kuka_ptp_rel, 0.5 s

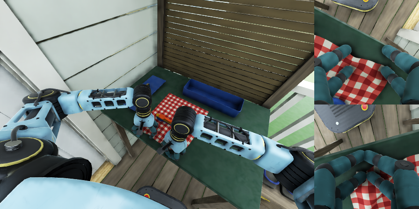R joints 64 13 -86 106 71 -92 28, 316 45 835, -10 5 -99, 46 89 0, 0, tips 19 -8 128, 19 2 127, -19 7 129, -19 -8 129. L joints 53 57 -70 123 75 -92 -13, 352 188 837, -12 -3 -99, -26 97 0, 43, tips 19 29 131, 19 -29 131, -19 -30 131, -19 31 131. Torso joints 669. Base. Head 23 50. Camera 123 31 1365, 60 25 -76, 39 -92 0

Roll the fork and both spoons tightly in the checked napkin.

R: PTP_REL {A1 -0.01, A2 0.05, A3 -0.02, A4 0.20, A5 -0.05, A6 -0.02, A7 0.15}
L: PTP_REL {A1 0.18, A2 -1.29, A3 -0.17, A4 -0.44, A5 -0.32, A6 -0.37, A7 0.72}
L: GRIP(7.6)
L: SET_thumb({thumb_x 0.0, thumb_y -4.5, thumb_z 0.5})
L: SET_index({index_x 0.0, index_y 4.6, index_z 1.1})
L: SET_middle({middle_x 0.0, middle_y 4.0, middle_z 1.5})
L: SET_ring({ring_x 0.0, ring_y -3.6, ring_z 1.5})
